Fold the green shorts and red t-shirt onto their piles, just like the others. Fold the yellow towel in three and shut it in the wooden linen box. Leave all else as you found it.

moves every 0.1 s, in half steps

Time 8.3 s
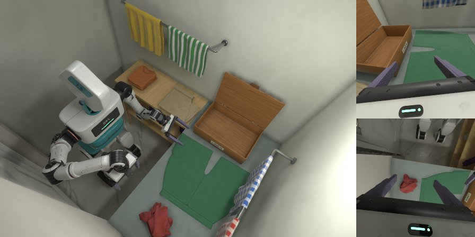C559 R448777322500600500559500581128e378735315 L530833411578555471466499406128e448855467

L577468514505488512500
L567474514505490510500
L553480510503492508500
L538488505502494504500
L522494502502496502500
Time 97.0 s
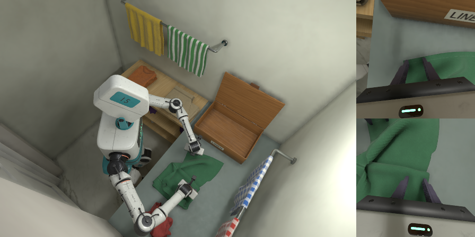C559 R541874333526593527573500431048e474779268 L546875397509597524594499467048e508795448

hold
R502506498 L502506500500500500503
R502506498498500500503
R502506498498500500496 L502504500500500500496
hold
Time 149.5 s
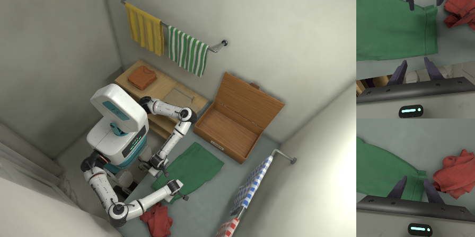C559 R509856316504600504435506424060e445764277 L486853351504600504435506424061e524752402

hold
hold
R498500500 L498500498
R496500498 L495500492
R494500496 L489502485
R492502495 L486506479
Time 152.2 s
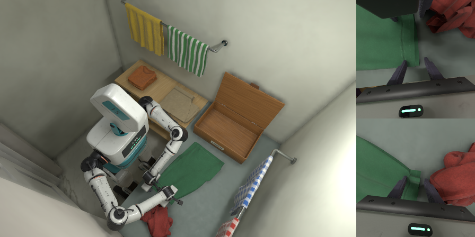C559 R502874312504600504438506422060e443772273 L475874334503600504438505422061e513768381

R500506502 L500506500
R500506502 L500506500
L500506500
R500504500
R500506500
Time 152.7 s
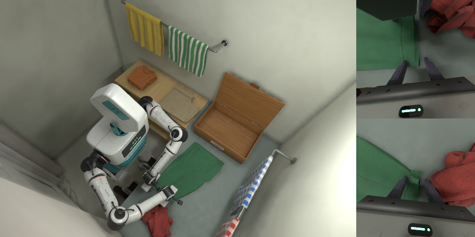C559 R502875312504600504438506422060e443773273 L475875334504600504438506422061e513769381

R502508500 L500506500
hold
R500504500
hold
R500506500
hold
R500504500 L502506500
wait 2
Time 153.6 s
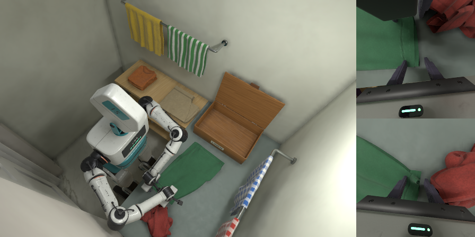C559 R502876312504600505438506422060e443774273 L475875334504600505438506422061e513769381

R500504500498500502496 L500506500498500500496
R502504502 L502506502
R504506502500500500493 L504506502498502502492
R502506502 L504506502
R502506502500500502496 L504506502500500500495
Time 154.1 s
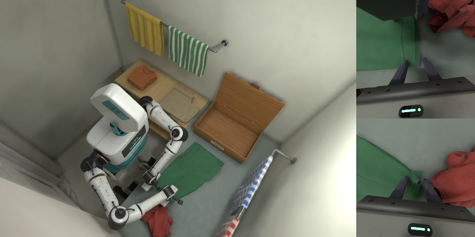C559 R503876313504600505438506421049e444774274 L475875334503600504438505422050e513769381

L504506502
R502506500498500502496 L504504502498500500497
R502506502 L506506504
R502506502500500500496 L506506504500500500495
R502508502500500500500 L506506504500500500500
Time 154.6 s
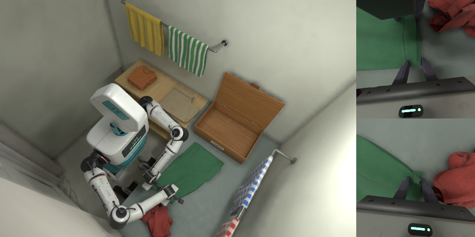C559 R503876314504600505439506421041e445774274 L476875335504600504438506422041e514769382

R500508500500500502497 L504504502500500500496
R502508502 L506506504
R502508502498502502495 L504506502500500502497
R502508502 L506506504
R502510502500500502495 L506506504498500500495
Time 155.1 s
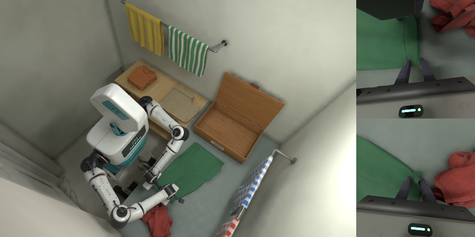C559 R504876315504600504438506422030e446774275 L476875336503600504438505422030e515769383

R504508504
R502508502500500500497 L504506502500500500497
R502508504 L506506504
R502506502498500500496 L506506502500502500496
R502506504 L506506504
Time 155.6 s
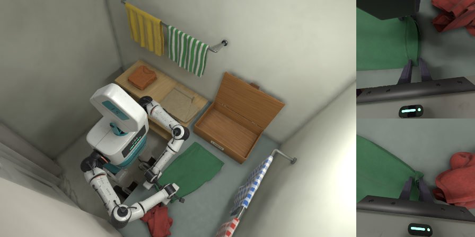C559 R505876315504600504438506422023e446774276 L477875337504600504438505422024e515768383

R502508504500500502495 L506506504500500500495
R504508504 L506506504
R504508504500498500496 L505506506500500500496
R504508504500498500500
R502506502500500502492 L503508506502500500492
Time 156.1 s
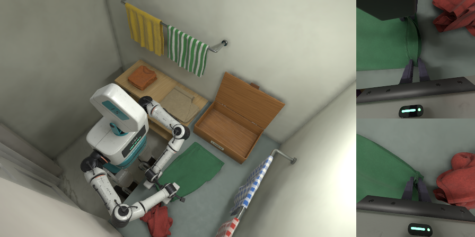C559 R505875316504600504438505421009e447774276 L478875337504600503438505422011e516768384

R502508502500500500492 L503508506502500500492
R500510502500500500500 L502508506500500500495
L502506504502500500495
R500508502
hold
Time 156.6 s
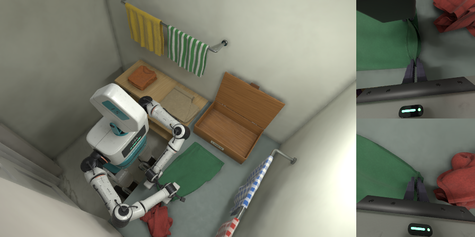C559 R505875316504600504438505422009e447774276 L478875337504600504438505422008e516767384

L500508504
L500506504
hold
hold
hold
hold
hold
hold
hold
hold
hold
hold
hold
hold
L498506504
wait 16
L500508504500500502500
hold
L500506504
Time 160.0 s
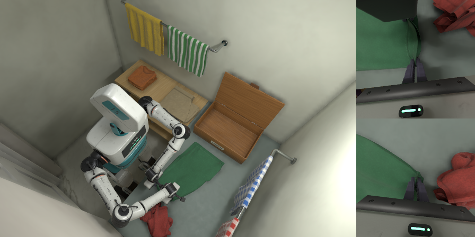C559 R505875316504600504438505422009e447774276 L478874337504600503438505422008e516767385

hold
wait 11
R500504502 L498504504
R500500502 L498500504
R500494502 L500494504
R502486502 L500486504
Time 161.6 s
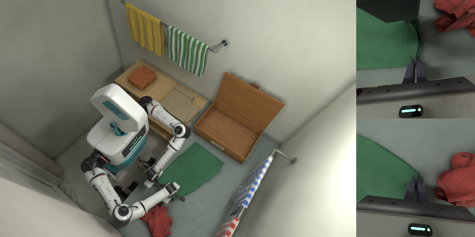C559 R505874317503600504438505422007e447773276 L479873338504600503438505422007e517767385

R502478504 L498478504502500502500
R502470504502500500500 L500472504
R502468504500500502495 L502468502
R504468502 L502468502
R504468504498500502500 L502470504500500502500
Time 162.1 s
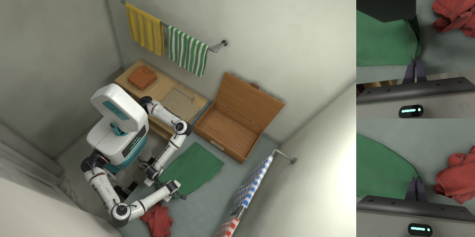C559 R506866318503600504438504422004e447770277 L479865339503600504438504422007e518763388

R502468504 L504470504
R504468504498500502500 L505470506498500502500
R505468506498500504500 L503470506498500502500
R505468506498500504500 L503470506498500502500
R505470506498500502500 L505472506498500502500e507480519
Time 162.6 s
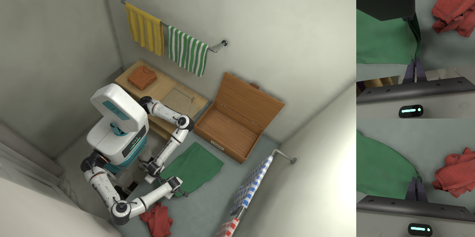C559 R507858319500600502438502422004e448765279 L480857340501600502438502422007e521758393

R503476506498500502500 L505476506e505482516
R504480504 L504482504500500502500e505490512
R504486502 L502488502
R502492502 L500494502
L500498502
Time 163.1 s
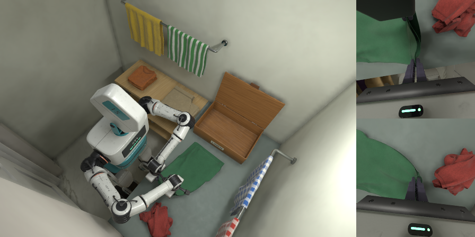C559 R508853320500600501438500422004e449763280 L481853341500600501438501422007e522755396

R500500500498500500500
hold
hold
R502494502 L502494502
R507488507 L505488506
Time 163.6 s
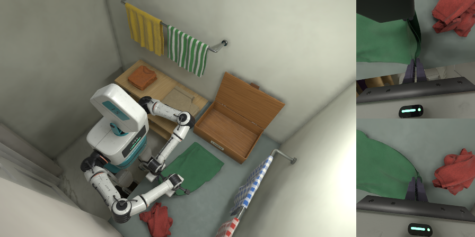C559 R508852321500600500438500422004e449762280 L481852342500600501438501422007e522755397

R513478513 L511478513500502502500
R518466520500502500500 L517468517
R528454526500504500500 L522456524500502500500
R532446529500504500500 L524446528500504500500
R531438533500504500500 L528440530500504500500
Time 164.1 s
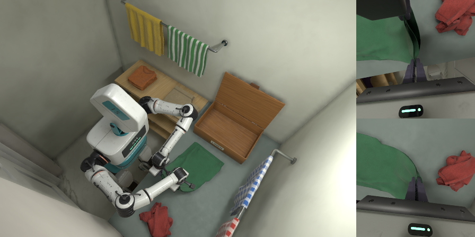C559 R515841327500600500436500423004e453759286 L487840348499600500436500423007e526750406

R529436533500504500500 L527438532500504500500e508468555
R528436530500504500500 L528436530500504500500
R526434528500504498500 L528434530500504500500
R524432526500506498500 L528434530502504500500
R520434524 L526434528502504500500
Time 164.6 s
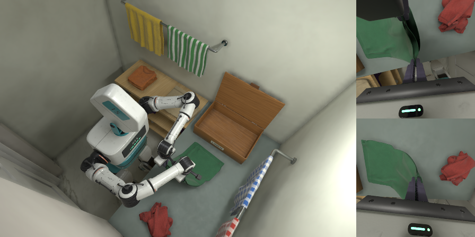C559 R522822335500600501433500426004e457752295 L494822356499600500433499426007e528743422

R516434519500504500500 L526434528502504500500
R513432515498506500500 L526432528500506500500e494480546
R509430511500508500500 L526432526500508498500
R505430506500510498500 L524432526502510496500
R504430504502516496500 L524430526504516494500
